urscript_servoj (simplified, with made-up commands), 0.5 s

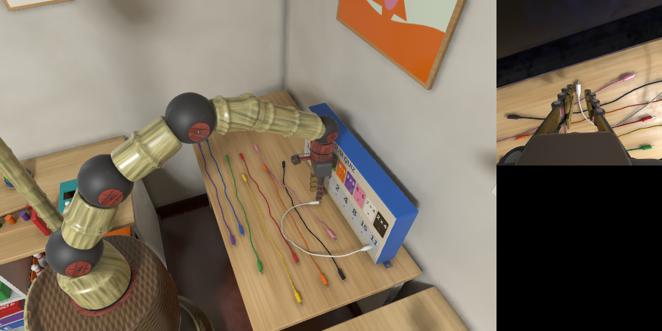R joints 2 38 20 65 -1 55 23, 761 -31 75, 3 -2 -100, -41 -91 1, 24. Torso joints 72. Camera 242 -584 989, 29 62 -72, 88 -48 -6
servoj([0.0380, 0.6582, 0.3412, 1.1429, -0.0202, 0.9665, 0.3949])
rq_move(209)
set_torso([0.072])

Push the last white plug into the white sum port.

servoj([0.0342, 0.6642, 0.3455, 1.1420, -0.0138, 0.9540, 0.3939])
